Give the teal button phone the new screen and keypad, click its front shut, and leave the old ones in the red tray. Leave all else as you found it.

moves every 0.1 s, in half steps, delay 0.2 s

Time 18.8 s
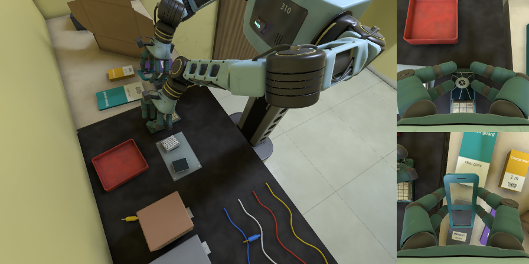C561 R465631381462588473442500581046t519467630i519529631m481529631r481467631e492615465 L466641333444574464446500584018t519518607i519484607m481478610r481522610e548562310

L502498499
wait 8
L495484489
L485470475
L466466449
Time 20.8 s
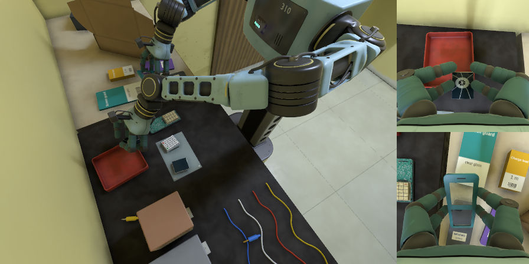C561 R465631381462588473442500581046t519467630i519529631m481529631r481467631e492615465 L449636309444575464446500584018t519518607i519484607m481478610r481522610e548566309

L464550443
L484558471
L495550489
R502498501498500501500 L502530499
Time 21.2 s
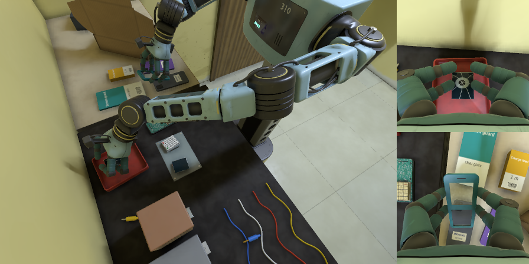C561 R465631381462588473442499581046t519467630i519529631m481529631r481467631e492615465 L438640294444575465447500585018t519518607i519484607m481478610r481522609e543577315

hold
Lt500502501i500498501m500503498r500497498
Lt500505502i500494502m500499499r500500499
Lt500507502i500492502m500497500r500503500
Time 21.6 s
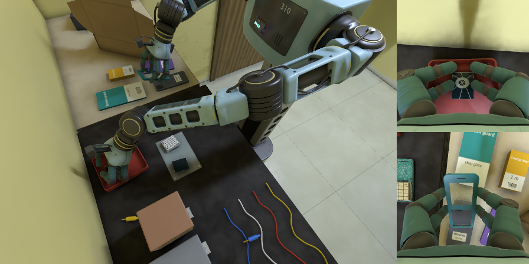C561 R465631381462588472442500581046t519467630i519529631m481529631r481467631e492615465 L437646293443574464447500585018t519518607i519484607m481478610r481522609e542583318

Lm500496500r500504500
Li500496501
L504498501m500499500
hold
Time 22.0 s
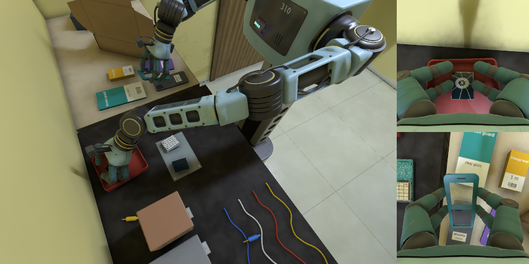C561 R465631381462588472442500581046t519467630i519529631m481529631r481467631e492615465 L437646293443574464447500585031t519524609i519477609m481476609r481524609e542583318

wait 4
L506496500
hold
hold
hold
L505478503
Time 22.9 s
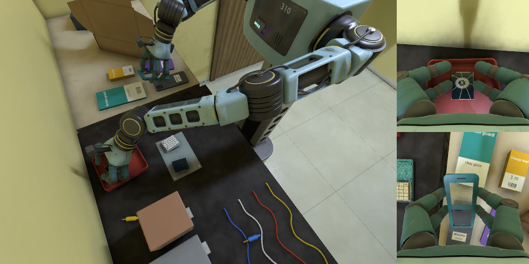C561 R465631381462588472442500581046t519467630i519529631m481529631r481467631e492615465 L437646293443574464447500585033t519525609i519475609m481475609r481525609e542583318

L509458502
L528440503500502500500
L554440502502504499500
L590456503502508499500e567420410
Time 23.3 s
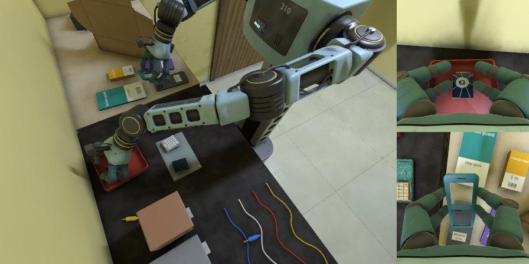C561 R465631381462588472442500581046t519467630i519529631m481529631r481467631e492615465 L437645293443574464447500585033t519525609i519475609m481475609r481525609e542581317

L615476505501512498500e586424409
L630494507503514497500e597442412
L635500510503516495500e604470417
L633502510503516495500e610490423
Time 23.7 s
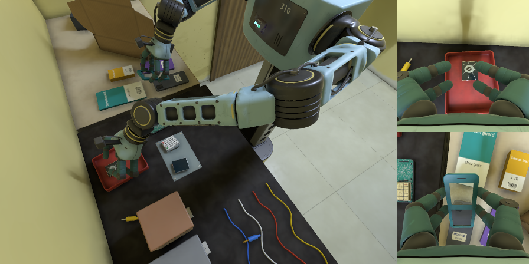C561 R465631381462588472442500581046t519467630i519529631m481529631r481467631e492615465 L449635294442574466450500587033t519525609i519475609m481475609r481525609e553568303

L631500509503516495500e613498433
L622504509503516495500e606502447
L612508508503514495500e600514457
R502500501 L591512507501510498500e584524467
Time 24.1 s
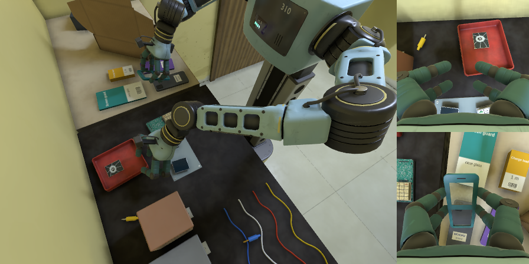C561 R465631381462588472442500581046t519467630i519529631m481529631r481467631e492615465 L471635295440575473459500591033t519525609i519475609m481475609r481525609e571564289

L567512505501506498500e559518480
L540508504e536512488
Le514502496
hold
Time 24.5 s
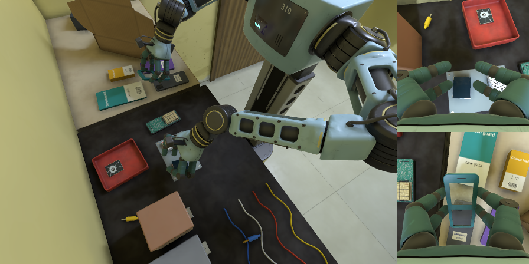C561 R465631381462588472442500581046t519467630i519529631m481529631r481467631e492615465 L486637296439576477465500593033t519525609i519475609m481475609r481525609e587566283

L502500501
hold
hold
hold
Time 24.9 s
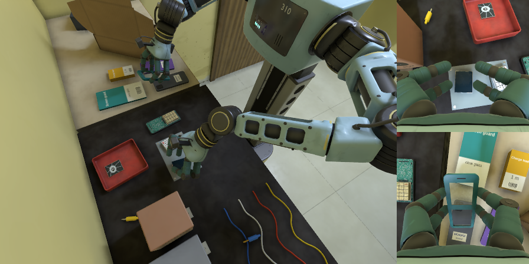C561 R465631381462588472442500581046t519467630i519529631m481529631r481467631e492616465 L490637296440577478465500594033t519525609i519475609m481475609r481525609e589567282

hold
L499500502
hold
hold
L502498499
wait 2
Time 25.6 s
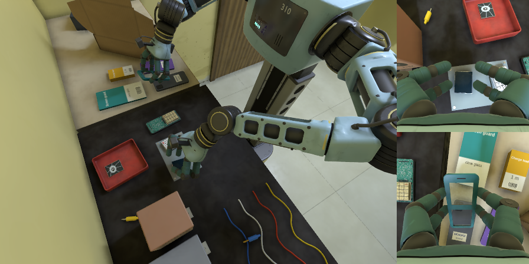C561 R465631381462588472442500581046t519467630i519529631m481529631r481467631e492616465 L489638296440577478465500594033t519525609i519475609m481475609r481525609e589567282

L499512502500502500500
L495526503499504498500
L495536503
L499536502
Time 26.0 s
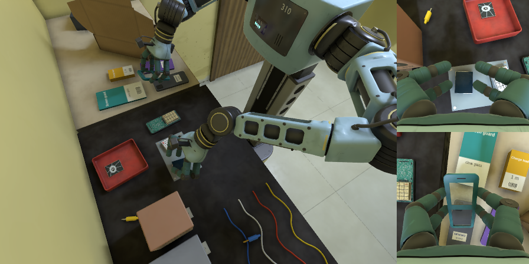C561 R465631381462588472442500581046t519467630i519529631m481529631r481467631e492616465 L489639296440577478466500594033t519525609i519475609m481475609r481525609e589567282

L501526502
Lt500495500i500505500m500505500r500495500
hold
L502500501499500502500t500495500i500505500m500505500r500495500
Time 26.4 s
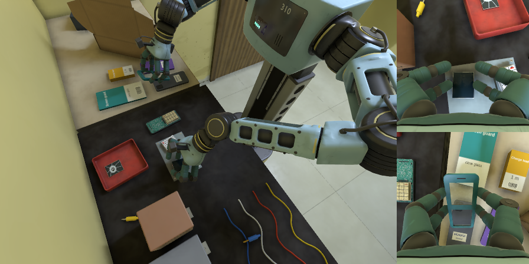C561 R465631381462588472442500581046t519467630i519529631m481529631r481467631e492616465 L488644296440577479467500594033t519525609i519476609m481475609r481525609e586569283

Lt500495500i500505500
Lt500499499i500502498m500503498r500497498
Lt500499498i500503497m500505497r500495497
hold
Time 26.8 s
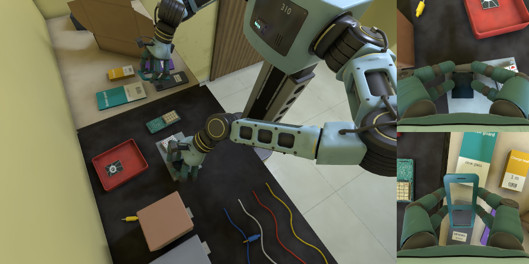C561 R465631381462588472442500581046t519467630i519529631m481529631r481467631e492616465 L488645296440577478467500594021t519519609i519481609m481478610r481522610e586570283

L501494502i500501499
L501490502
Rt500530491i500454474m500455474r500546480 L501480502
L502474501
L502476501
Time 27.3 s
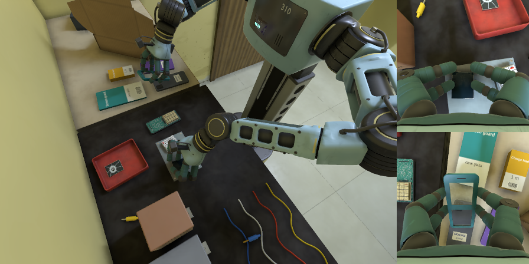C561 R465631381462588472442500581046t519467630i519529631m481529631r481467631e492616465 L488644296440577478467500594018t519518607i519484607m481478610r481522610e586570283

hold
hold
hold
hold
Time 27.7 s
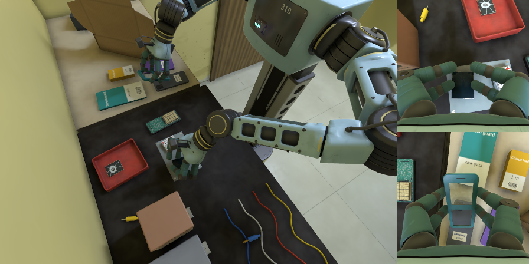C561 R465631381462588472442500581046t519467630i519529631m481528631r481467631e492616465 L488641296440577478467501594018t519518607i519484607m481478610r481522610e587568282

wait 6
L493492514500498500500
L485486529500496500500
L471482553501492502500e448490516
L461482570500488500500e428490525
L451488589500484500500e405490540
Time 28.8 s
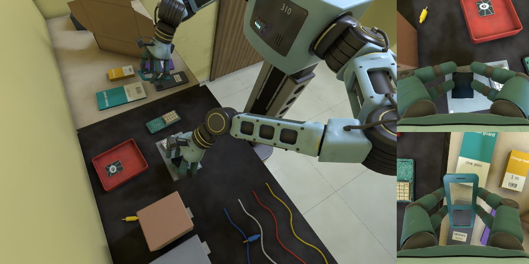C561 R465631381462588472442500581046t519467630i519529631m481528631r481467631e492616465 L488640297440577478466500594018t519518607i519484607m481478610r481522610e586568283

L445492599500480500500e395496550
L441496605501480502500e390502562
L441498605501480502500e393508572
L445508597501482502500
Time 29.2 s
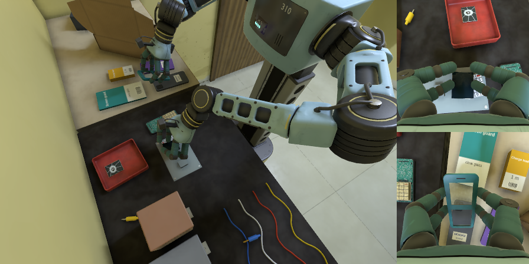C561 R465631381461588472442500581046t519467630i519529631m481528631r481467631e492615465 L480638311442577473458500591018t519518607i519484607m481478610r481522610e572566289

L455518586500486500500
L465524565500490500500
L477524545
L490516523
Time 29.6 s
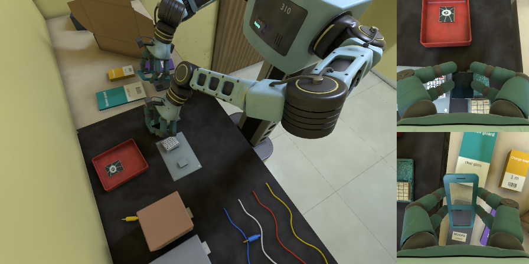C561 R465631381462588472442500581046t519467630i519529631m481528631r481467631e492616465 L470639328445577467448500585018t519518607i519484607m481478610r481522610e555568301

L499508511
L502502501501500502500
hold
hold
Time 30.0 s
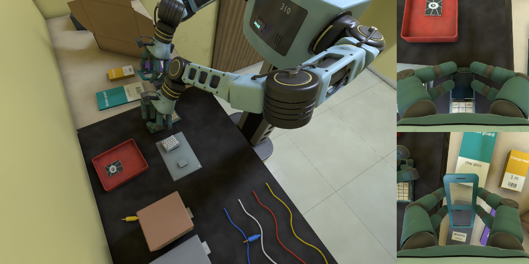C561 R465631381462588472442500581046t519467630i519529631m481528631r481467631e492616465 L466642334446577465446500584018t519518607i519484607m481478610r481522610e550571306

hold
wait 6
L502504499
L502510499
L502514499
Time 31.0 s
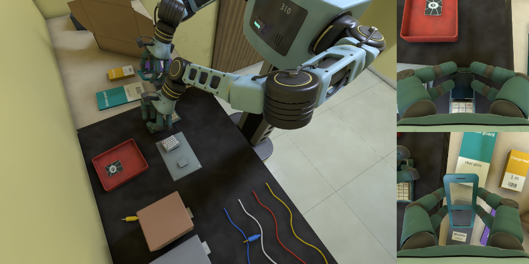C561 R465631381462588472442500581046t519467630i519529631m481528631r481467631e492616465 L466643334446577465446500584018t519518607i519484607m481478610r481522610e550571306

L504512501
L504508501
hold
Lt500502501i500498501m500503498r500497498
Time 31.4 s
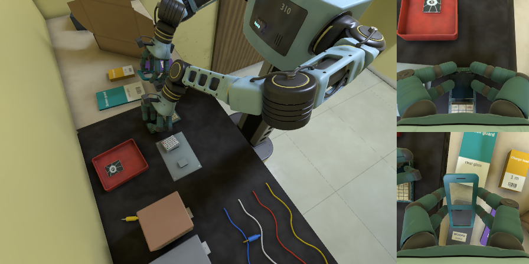C561 R465631381462588472442500581046t519467630i519529631m481528631r481467631e492616465 L466645334446577465446500584018t519518607i519484607m481478610r481522610e549572306

L502500499t500505502i500494502m500499499r500501499
Lt500507502i500492503m500497500r500503500
Li500493502m500496500
hold
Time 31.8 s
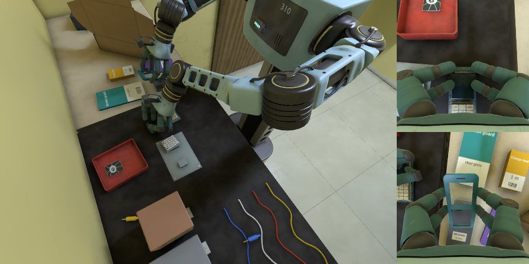C561 R465631381462588472442500581046t519467630i519529631m481528631r481467631e492616465 L466645334446577465446500584024t519521609i519480608m481478609r481522609e549573306

hold
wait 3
L504484501
L507470504
L524468514499500502500
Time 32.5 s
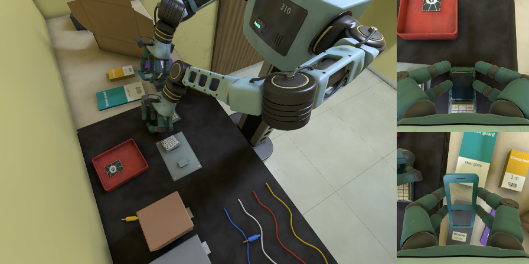C561 R465631381462588472442500581046t519467630i519529631m481528631r481467631e492616465 L466645334446577465446500584034t519525609i519475610m481475609r481525609e549573306

L544478528497500503500
L559492536497500505500
L562502538497500505500
L546514527
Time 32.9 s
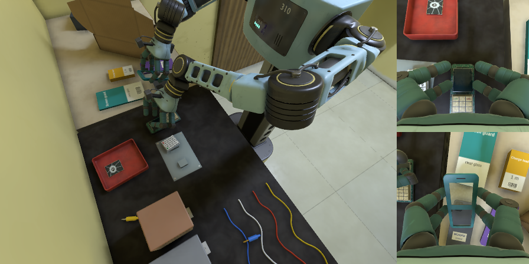C561 R465631381462588472442500581046t519467630i519529631m481528631r481467631e492616465 L468641335445576465446500584034t519525609i519475610m481475609r481525609e551570305

L527522516
L512522507
hold
hold
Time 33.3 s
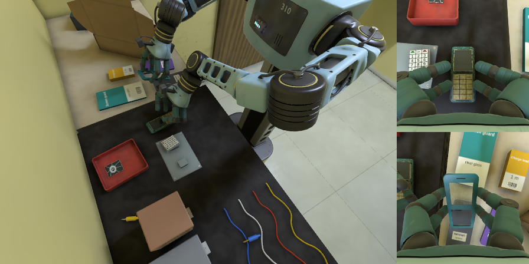C561 R465631381462588472442500581046t519467630i519529631m481528631r481467631e492616465 L478642341443574464446499584034t519525609i519475610m481475609r481525609e551571304

L502500499
hold
L502500499
hold
Lt500495500i500504500m500505500r500495500
L504498499499500502500
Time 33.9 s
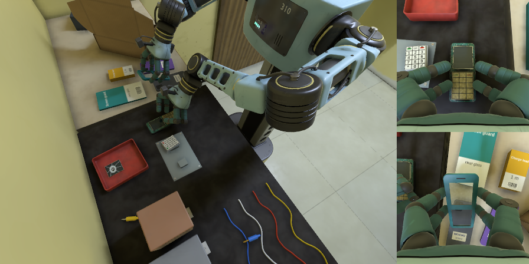C561 R465631381462588472442500581046t519467630i519529631m481528631r481467631e492616465 L478644341443574464446500584034t519525609i519475610m481475609r481525609e551572305

Lt500495500i500504500m500505500r500495500
Lt500495500i500505500m500505500r500499500
L502500499498498501500t500498499i500503499m500501499r500499499
Li500502498m500503498r500496498
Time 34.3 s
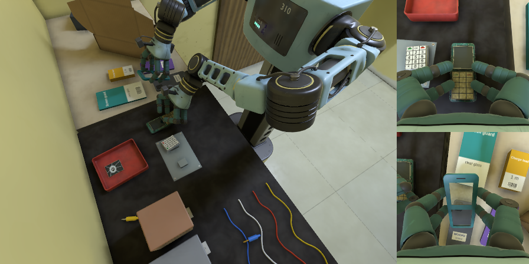C561 R465631381462588472442500581046t519467630i519529631m481528631r481467631e492616465 L478644341443574464446500584025t519520609i519478609m481479609r481521610e551572305

Lt500499498i500503498m500504497r500494497
L502496501i500502498m500505497r500494497e499492502
L502490501
L502480501
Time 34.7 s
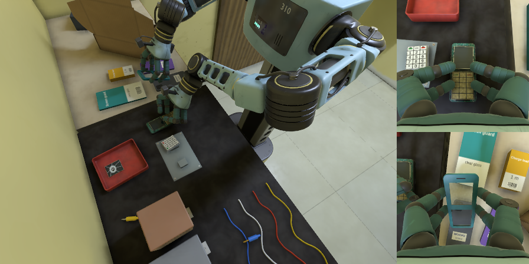C561 R465631381462588472442500581046t519467630i519529631m481528631r481467631e492616465 L478644341443573463445500584019t519518608i519482608m481479609r481521610e550572305

L502474501
L502478499
hold
hold
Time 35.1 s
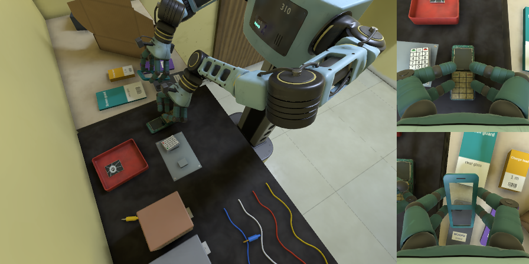C561 R465631381462588472442500581046t519467630i519529631m481528631r481467631e492616465 L478641341443573463445500584017t519517607i519483607m481479609r481521610e550570305

hold
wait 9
L496484491
L486470477
L466466451501502502500
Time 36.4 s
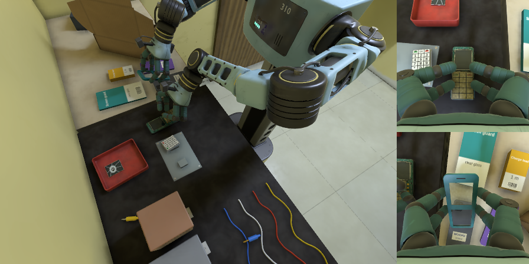C561 R465631381462588472442500581046t519467630i519529631m481528631r481467631e492616465 L478640341443573463445500584017t519517607i519483607m481479609r481521610e551569305

L451474430
L437484411
L430492400500502500500
L427496397
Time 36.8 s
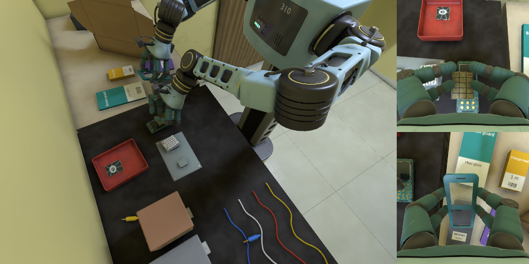C561 R465631381462588472442500581046t519467630i519529631m481528631r481467631e492616465 L472636332443573463446500584017t519517607i519483607m481479609r481521610e553567303

L427498395e498510501
L427498397
L430504400
L446526421499502502500
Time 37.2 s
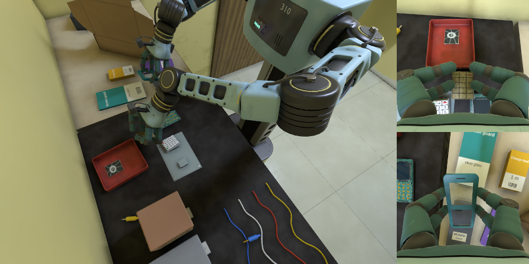C561 R465631381462588472442500581046t519467630i519529631m481528631r481467631e492616465 L459635315443574464446500584017t519517607i519483607m481479609r481521610e554569301

L465550445
L483558474
L495550489
L500530500
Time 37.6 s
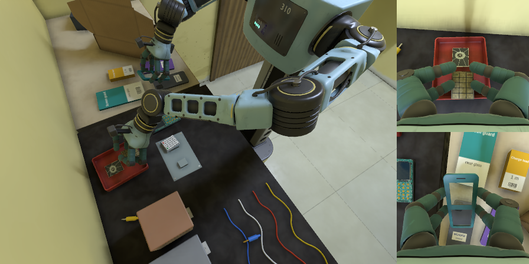C561 R465631381462588472442500581046t519467630i519529631m481528631r481467631e492615465 L450640302442573464447500585017t519517607i519483607m481479609r481521610e552573303

hold
Lt500502501i500498501m500503498r500497498
Lt500506501i500494502m500499499r500501499
Lt500508502i500492503m500496500r500504500
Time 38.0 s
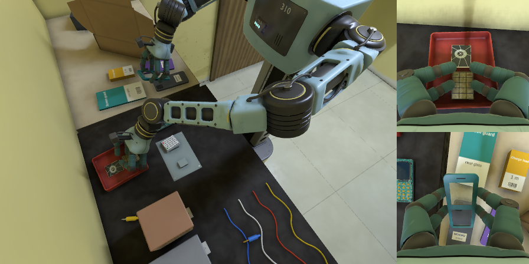C561 R465631381462588472442500581046t519467630i519529631m481528631r481467631e492615465 L449645301442573464447500585017t519517607i519483607m481479609r481521610e551577304

hold
Li500496501
hold
hold
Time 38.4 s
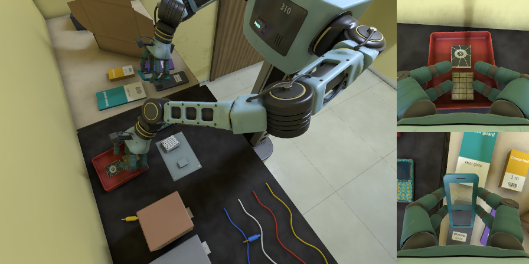C561 R465631381462588472442500581046t519467630i519529631m481528631r481467631e492615465 L449646301442573464447500585033t519525609i519476610m481476609r481524609e551577305

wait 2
L504476499
L509456502
L530440513502496499500
L560442525503494497500
L591460538505490495500
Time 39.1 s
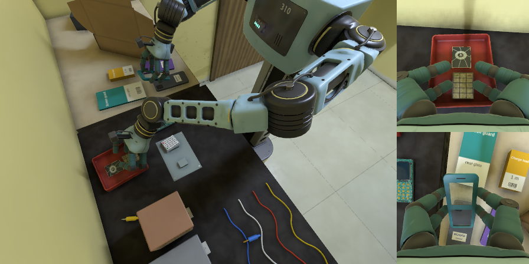C561 R465631381462588472442500581046t519467630i519529631m481528631r481467631e492615465 L449644301442573464447500585034t519525609i519475610m481475609r481525609e551576304

L612480547504488493500e546462463
L619498549504486493500e541472468
L612506547504488493500e537480474
L593510538504490493500
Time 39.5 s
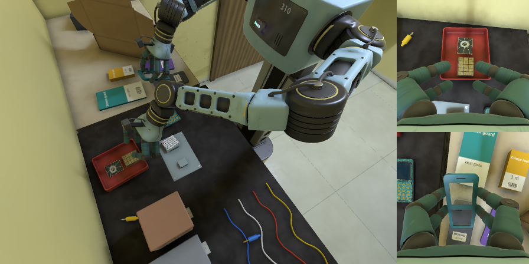C561 R465631381462588472442500581046t519467630i519529631m481528631r481467631e492615465 L462635307445574463443499583034t519525609i519475610m481475609r481525609e558569297

L570512529
L542510518
L521506509501496498500
hold
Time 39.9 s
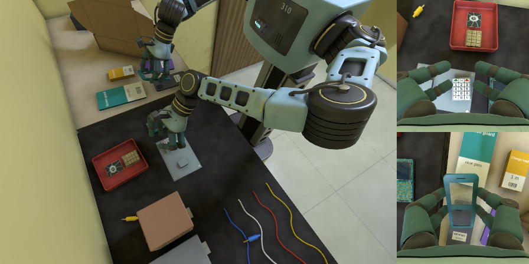C561 R465631381462588472442500581046t519467630i519529631m481528631r481467631e492615465 L478636313449577461439500579034t519525609i519475610m481475609r481525609e564566293

hold
L502498501500500500500
L502500499
L500512500
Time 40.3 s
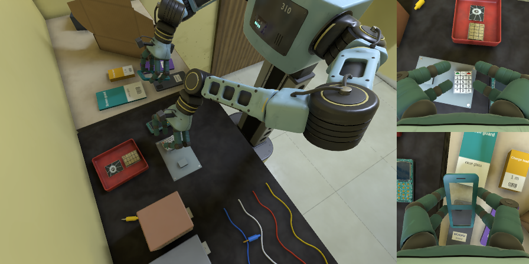C561 R465631381462588472442500581046t519467630i519529631m481528631r481467631e492615465 L481637314451578461438500578034t519525609i519475610m481475609r481525609e564566293

L498526499501500498500
L498536499
L498536499
L500526500
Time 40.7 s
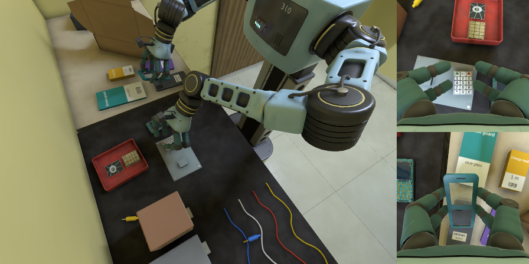C561 R465631381462588472442500581046t519467630i519529631m481528631r481467631e492615465 L480640314451578461438500578034t519525609i519475610m481475609r481525609e564567293

Lt500495500i500504500m500505500r500495500
hold
L502500501499500502500t500495500i500504500m500505500r500495500
Lt500495500i500505500m500505500r500495500
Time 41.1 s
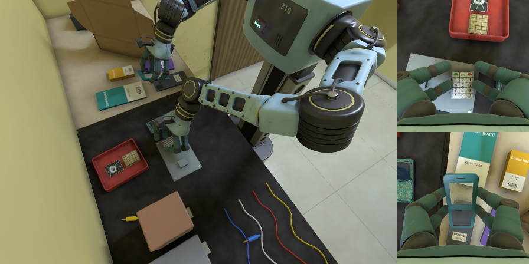C561 R465631381462588472442500581046t519467630i519529631m481528631r481467631e492615465 L480644314452579461438500578032t519524610i519476610m481476609r481524609e563570294

Lt500498499i500503499m500501499r500499499
L502500499i500502498m500504497r500496497
Lt500499498i500503497m500505496r500495496
L502496499i500502498m500505497r500495497
L502490499
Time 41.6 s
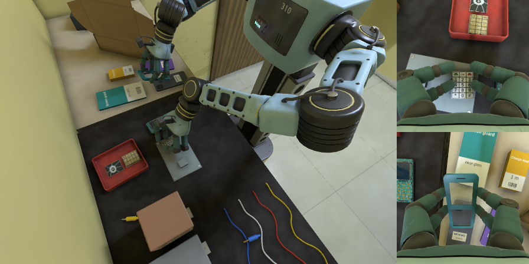C561 R465631381462588472442500581046t519467630i519529631m481528631r481467631e492615465 L480644314451578461438500578020t519518609i519482608m481479609r481521609e563570294

L502480501
L502472501
L502478501
Ri500455473 L502486499
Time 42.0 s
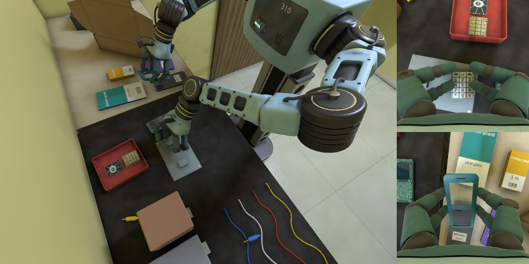C561 R465631381462588472442500581046t519467630i519529631m481528631r481467631e492615465 L480642314451578461438500578017t519517607i519483607m481479609r481521609e563569293

hold
hold
hold
hold
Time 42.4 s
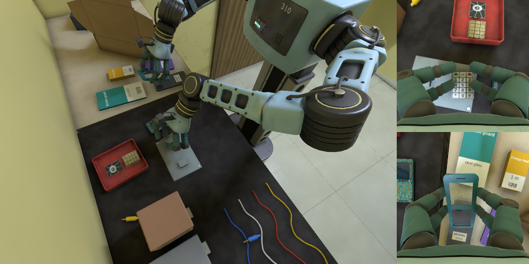C561 R465631381462588472442500581046t519467630i519528630m481528631r481466631e492615465 L480640314451578461438500578017t519517607i519483607m481479609r481521609e564568293

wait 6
L501492518500502500500
L500484539500504500500
L497480569498508501500
L495484592498512501500e458492536
L495498607500514500500e450496544
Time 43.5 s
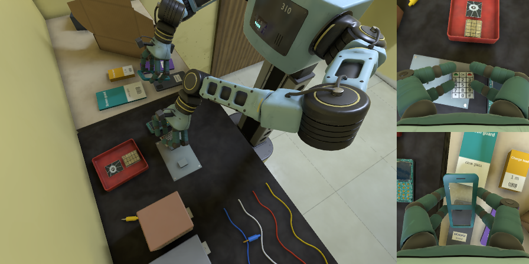C561 R465631381462588472442500581046t519466630i519528630m481528631r481466631e492615465 L480639316450578461438500579017t519517607i519483607m481479609r481521609e563568294

L495512605500514500500
L498524585
L500528562500506500500
L501520535
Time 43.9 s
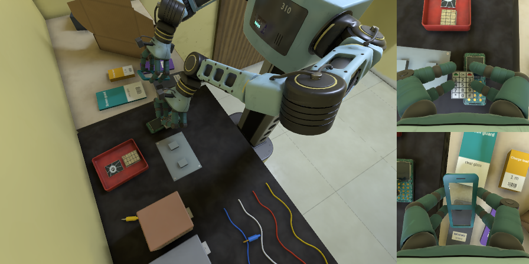C561 R465631381462588472442500581046t519466630i519528630m481528631r481466631e492615465 L478638333448578464444500583017t519517607i519483607m481479609r481521609e555567300

hold
hold
hold
hold
